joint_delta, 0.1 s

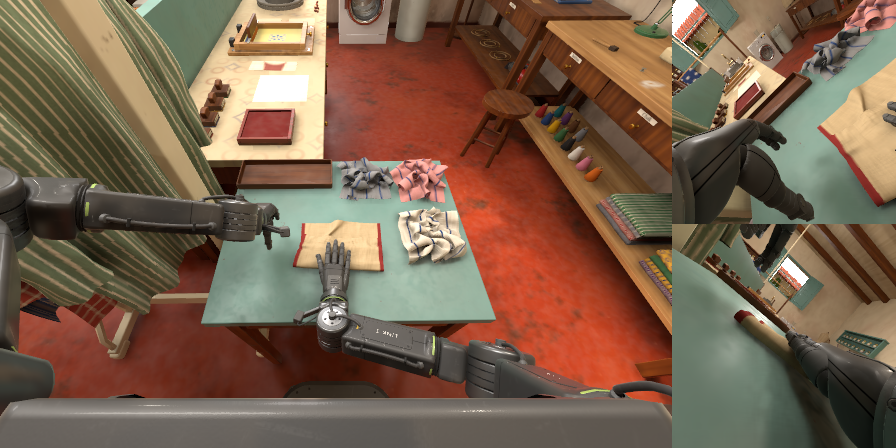R joints 18 15 -78 91 -46 -72 96, 432 16 769, 48 2 -88, 88 -6 47, 25, tips 47 87 62, 22 120 82, 4 129 86, -15 123 81, -33 104 71. L joints 87 45 -120 115 30 -59 96, 497 162 889, 0 0 -100, -100 0 0, 75, tips 13 5 104, 20 -83 105, 5 -83 105, -8 -34 55, -18 -33 50. Torso joints 780. Base. Head 0 54. Camera 126 1 1439, 58 0 -81, 0 -100 0

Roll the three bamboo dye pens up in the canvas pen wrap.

R494501497504495496500501t500499501i500500500m500500500r500499501l500499500 L500500500499501500500499t500500500i500500500m500500500r500500499l500500500 B500500500 E501500
